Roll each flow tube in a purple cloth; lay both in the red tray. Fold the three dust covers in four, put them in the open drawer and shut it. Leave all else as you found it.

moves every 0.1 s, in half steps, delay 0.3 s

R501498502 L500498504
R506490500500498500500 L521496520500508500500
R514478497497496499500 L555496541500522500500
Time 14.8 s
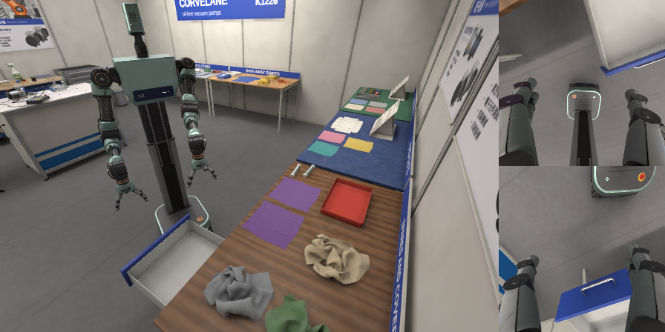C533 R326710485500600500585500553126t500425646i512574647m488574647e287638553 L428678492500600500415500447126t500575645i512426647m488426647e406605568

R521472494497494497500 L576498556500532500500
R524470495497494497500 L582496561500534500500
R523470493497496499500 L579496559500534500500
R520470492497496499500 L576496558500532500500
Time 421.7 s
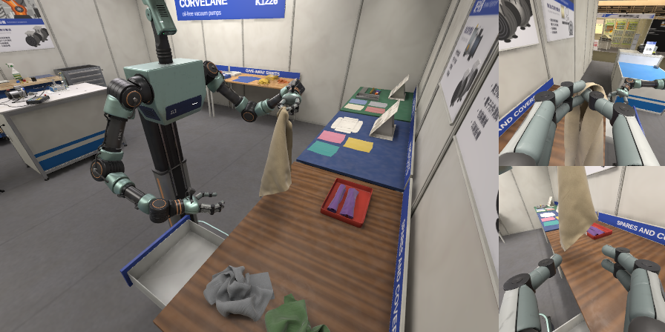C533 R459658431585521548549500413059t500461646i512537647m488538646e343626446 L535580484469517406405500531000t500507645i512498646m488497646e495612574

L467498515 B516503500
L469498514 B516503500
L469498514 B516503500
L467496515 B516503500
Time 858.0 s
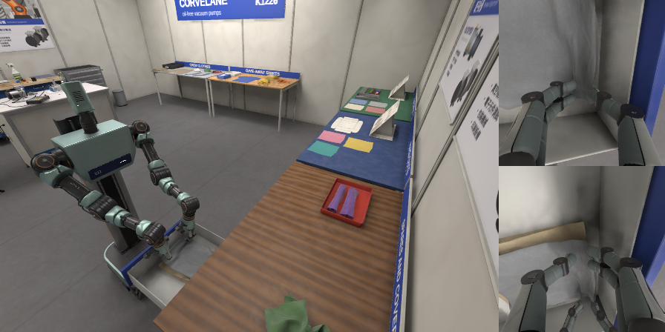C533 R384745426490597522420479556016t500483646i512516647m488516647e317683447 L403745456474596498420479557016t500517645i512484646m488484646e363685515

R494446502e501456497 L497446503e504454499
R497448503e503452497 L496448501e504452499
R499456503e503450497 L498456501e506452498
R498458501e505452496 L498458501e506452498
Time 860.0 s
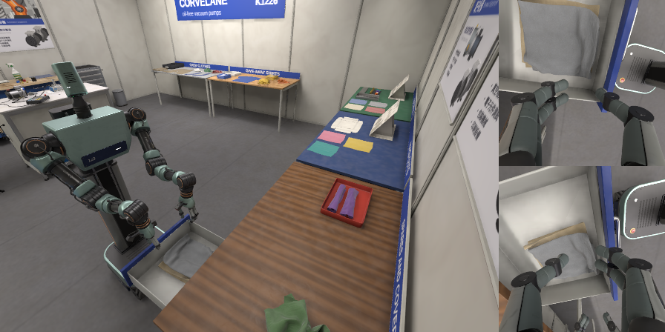C533 R380714420505599510429497571039t500471646i512528647m488527647e310672453 L410714460488599491409492541040t500529645i512472646m488472646e359670518

R485482484498532494500 L511480511500474494500
R487480484498530494500 L511478511498474494500
R488482485498530494500 L513478510499474496500
R488482485498530494500 L514480509500476496500
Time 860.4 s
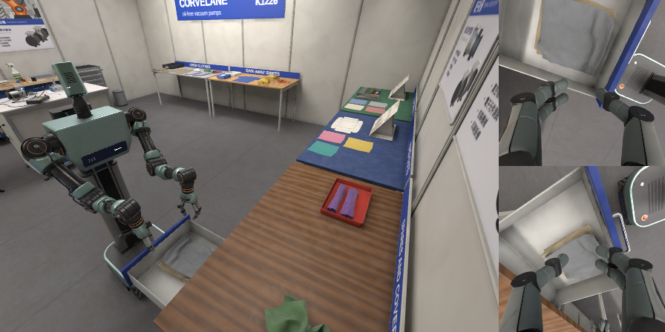C533 R378710415511599506448501585040t500471646i512528647m488528647e307675453 L413710461493599489403496523040t500529645i512472646m488472646e359671519

R490482485498532494500 L513480510500476494500
R487482484498532494500 L513478510500474494500
R485482484496530495500 L513478510500476496500
R488482485496530495500 L513478510499476496500
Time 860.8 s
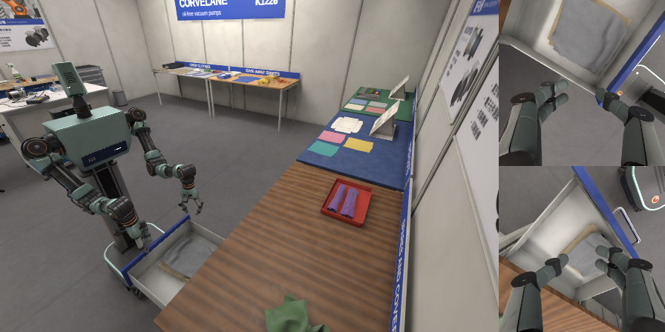C533 R376706412517599501469504595040t500471646i512528647m488528647e304677452 L417706463499599488400500504040t500529645i512472646m488472646e359672520

R490482485498530494500 L513480510499474496500
R490482485498530494500 L512480508500476494500
R488482485498530494500 L512478508500476494500
R488482485498532494500 L512480508500476496500
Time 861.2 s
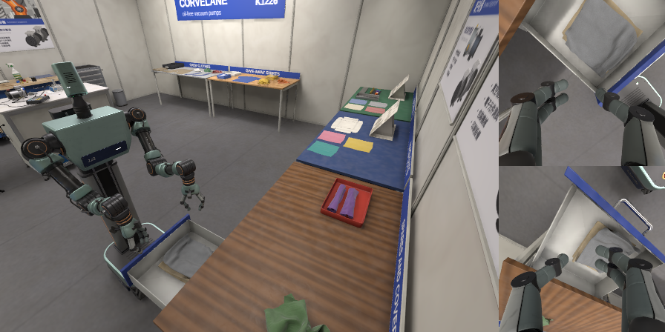C533 R373703408520598494493507599040t500471646i512528647m488528647e302679452 L420701465505599488401503485040t500529645i512472646m488472646e359672520

R488482485498532494500 L513480510500476496500
R489484487496528495500 L512480508498476494500
R493488492497516497500 L507486506499486496500
L501494504500496500500
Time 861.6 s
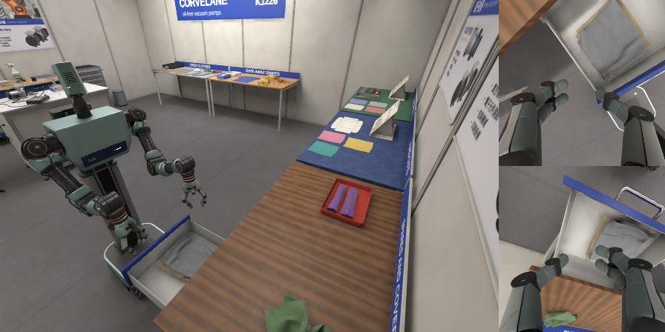C533 R371699404522597488517509598040t500471646i512528647m488528647e301680452 L423697467511599489406507467040t500529645i512472646m488472646e360671520

L499498503
R498498501500500500500
hold
hold
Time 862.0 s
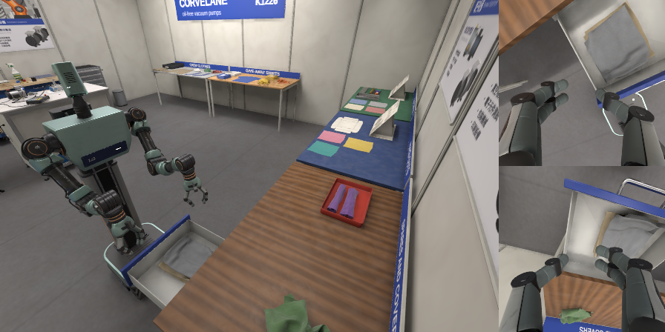C533 R370697402523596484527510596040t500471646i512528647m488528647e300680452 L425695468514598490410508458040t500529645i512472646m488472646e360671520

B502500500
L498498501 B506499500
B513497500
B521495500
B527494501
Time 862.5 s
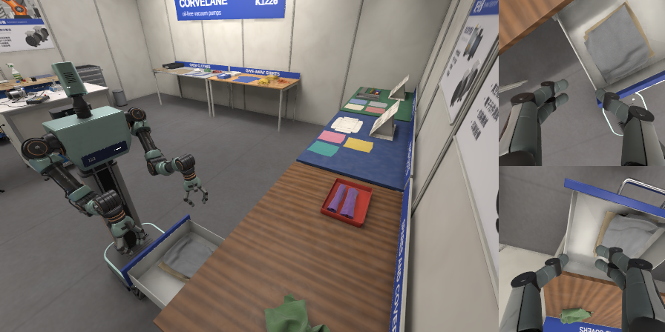C533 R370697402523596484527510596040t500471646i512528647m488528647e300680452 L425695468514598490410508458040t500529645i512472646m488472646e361671519

R501502497 B534493501
B539491501
B545490501
B549489501
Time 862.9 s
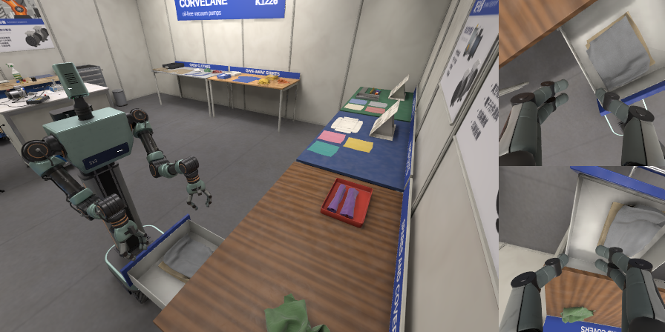C533 R377698394523596484527510596040t500471646i512528647m488528647e306680445 L432695460514599490410508458040t500529645i512472646m488472646e366670513

B553488500
B556487501
B559487501
B562486501
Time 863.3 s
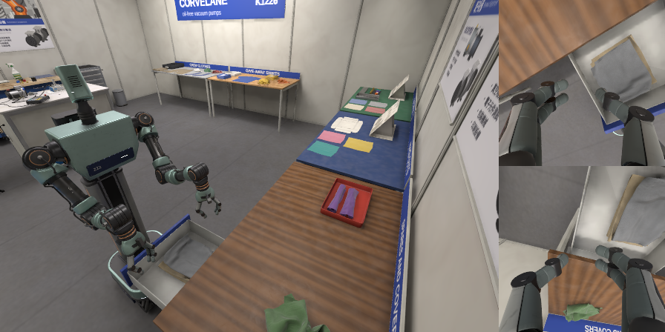C533 R392698379523596484527510596040t500471646i512528647m488528647e320680431 L446695445514599490410508458040t500529645i512472646m488472646e380671499

B563486501
B563486501
B562486501
B560487501
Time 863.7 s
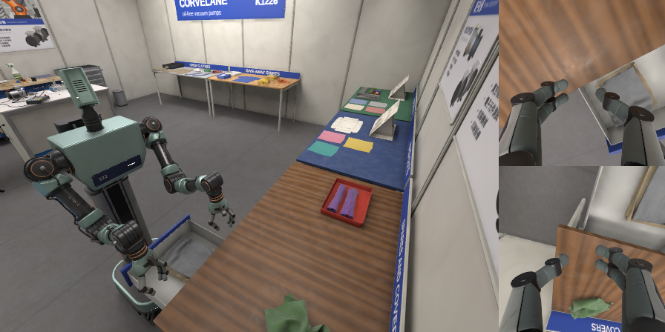C533 R410698359523596484527510596040t500471646i512528647m488528647e338680411 L465695426514599490410508457040t500529645i512472646m488472646e398671479

B560487501
B556487501
B554488501
B550489501
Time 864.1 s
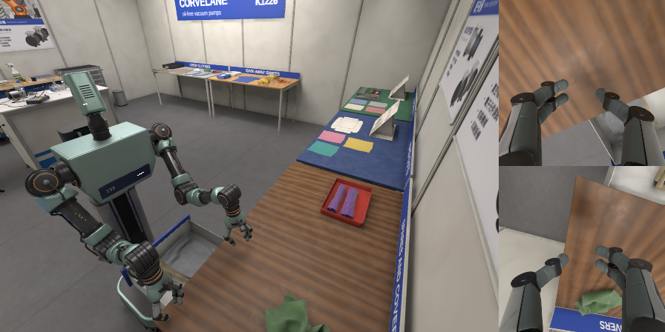C533 R430698339523596484526510596040t500471646i512528647m488528647e357680390 L484695405514599490410508457040t500529645i512472646m488472646e417671459

B545490501
B539491501
B534493500
B528494500
